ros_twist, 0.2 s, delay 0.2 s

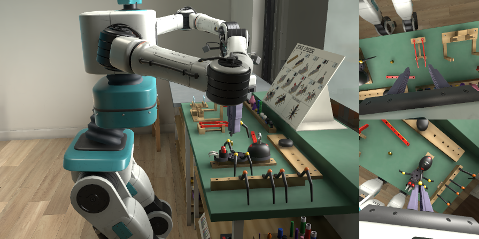R 369 -142 136, 0 -1 -100, 45 -89 1, 7. L 410 192 137, 0 0 -100, -2 100 0, 64. Base. Camera 161 -1146 497, 4 95 -31, 100 -5 -2

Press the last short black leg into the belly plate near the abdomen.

right_twist: {linear: {x: 0.054, y: 0.108, z: -0.111}, angular: {x: -0.01, y: -0.02, z: 1.57}}
right_gripper: {position: 0.000}
left_twist: {linear: {x: 0.000, y: 0.000, z: 0.000}, angular: {x: 0.00, y: 0.00, z: 0.00}}
left_gripper: {position: 0.064}
cmd_vel: {linear: {x: 0.000, y: 0.000}, angular: {z: 0.00}}
